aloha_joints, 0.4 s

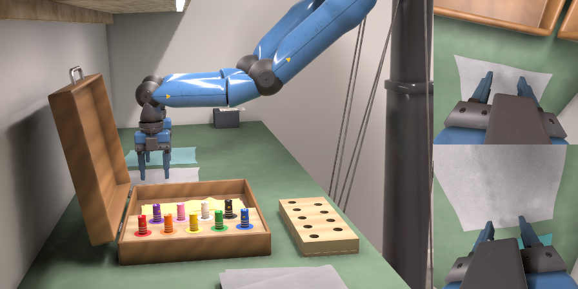R joints -11 41 50 0 -91 -78, 651 -104 49, 0 0 -100, 100 -2 0, 55. L joints -12 42 48 0 -90 100, 655 97 50, 0 0 -100, 100 -2 0, 56. Torso joints 712. Base. Camera 584 1529 449, -7 -97 -22, -100 8 -4
[-0.203, 0.735, 0.829, 0.004, -1.565, 1.752, 0.59, -0.192, 0.709, 0.878, 0.002, -1.588, -1.356, 0.59, 0.712, 0.000, 0.000, 0.000]

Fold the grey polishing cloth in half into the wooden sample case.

[-0.209, 0.745, 0.752, 0.004, -1.497, 1.758, 0.59, -0.187, 0.707, 0.823, 0.002, -1.532, -1.361, 0.59, 0.712, 0.000, 0.000, 0.000]
